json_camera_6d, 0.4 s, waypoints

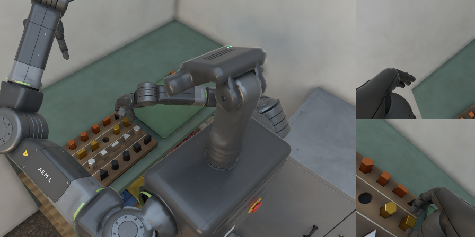R -205 -2 1213, -7 65 75, -75 -53 39, 30, tips 14 24 124, 23 68 126, 6 69 126, -10 42 57, -22 41 52. L -347 -207 863, -7 65 75, 69 58 -44, 96, tips 15 12 123, 21 -106 124, 4 -106 125, -13 -107 122, -28 -104 102. Base. Camera 992, 7 -65 -75
{"right": {"position": [-0.205, -0.002, 1.213], "rotation": [-0.655, 0.540, -0.529, -0.753, -0.531, 0.390], "gripper": 0.030, "thumb": [0.014, 0.024, 0.124], "index": [0.023, 0.068, 0.126], "middle": [0.006, 0.069, 0.126], "ring": [-0.010, 0.042, 0.057], "little": [-0.022, 0.041, 0.052]}, "left": {"position": [-0.347, -0.207, 0.863], "rotation": [0.722, -0.490, 0.488, 0.689, 0.576, -0.440], "gripper": 0.096, "thumb": [0.015, 0.012, 0.123], "index": [0.021, -0.106, 0.124], "middle": [0.004, -0.106, 0.125], "ring": [-0.013, -0.107, 0.122], "little": [-0.028, -0.104, 0.102]}, "base": [0.000, 0.000, 0.000]}

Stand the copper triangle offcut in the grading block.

{"right": {"position": [-0.177, -0.054, 1.221], "rotation": [-0.790, 0.425, -0.443, -0.609, -0.626, 0.487], "gripper": 0.034, "thumb": [0.015, 0.022, 0.124], "index": [0.023, 0.071, 0.126], "middle": [0.006, 0.072, 0.126], "ring": [-0.010, 0.041, 0.063], "little": [-0.021, 0.039, 0.057]}, "left": {"position": [-0.347, -0.207, 0.863], "rotation": [0.722, -0.490, 0.489, 0.689, 0.576, -0.440], "gripper": 0.096, "thumb": [0.015, 0.012, 0.123], "index": [0.021, -0.106, 0.124], "middle": [0.004, -0.106, 0.125], "ring": [-0.013, -0.107, 0.122], "little": [-0.028, -0.104, 0.102]}, "base": [0.000, 0.000, 0.000]}
